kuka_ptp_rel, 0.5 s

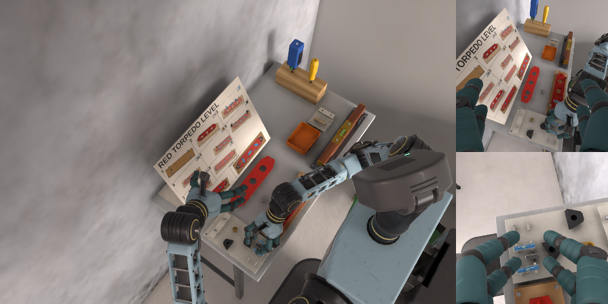R joints 20 24 -63 116 36 -73 79, 315 63 869, 9 50 -86, 98 -17 0, 27, tips 19 -22 131, 19 21 131, -19 22 131, -19 -21 131. L joints 40 37 -17 122 -91 91 -102, 435 83 1181, 17 -76 -63, -96 -28 9, 112, tips 19 66 131, 19 -66 131, -19 -66 131, -19 66 131. Torso joints 769. Base. Camera 114 412 2204, 31 -37 -88, -80 -60 -3

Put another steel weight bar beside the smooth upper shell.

R: PTP_REL {A1 1.43, A2 -0.48, A3 -0.69, A4 -2.25, A5 3.23, A6 0.46, A7 -5.26}
L: PTP_REL {A1 0.00, A2 0.01, A3 0.01, A4 0.05, A5 0.00, A6 0.00, A7 0.03}
